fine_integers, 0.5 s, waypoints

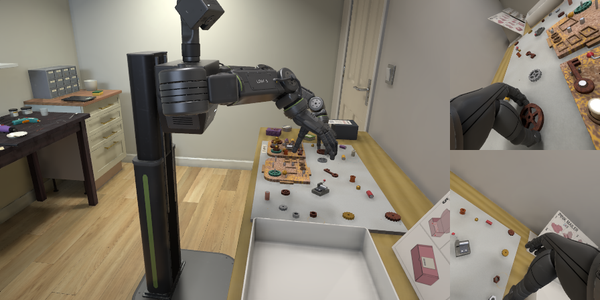R 459 -284 1018, 0 1 -100, 98 -20 0, 81, tips 13 -10 103, 18 89 104, 3 90 105, -11 90 102, -24 88 86. L 570 223 843, 0 0 -100, -46 89 0, 51, tips 12 -7 105, 20 -66 105, 5 -76 105, -8 -34 55, -18 -33 49. Base. Camera 348 -1101 1314, -15 93 -35, 99 16 0
45918,-28380,101768,-24337,-19816,-74,8060,1254,-1036,10329,1775,8900,10427,331,8963,10528,-1055,8991,10218,-2367,8784,8576,57015,22314,84337,-7502,30492,-68,5119,1248,-730,10466,1984,-6622,10544,525,-7596,10529,-833,-3404,5504,-1798,-3265,4946,0,0,0

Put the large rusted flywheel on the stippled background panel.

45947,-28341,101765,-24332,-19813,-78,8060,1252,-1034,10329,1776,8897,10428,329,8961,10529,-1056,8989,10218,-2368,8783,8577,56737,22157,85628,-7390,30563,3,2981,1345,-2138,10347,1935,-5575,10419,517,-6568,10449,-827,-3399,5058,-1732,-3274,4547,2,1,-1
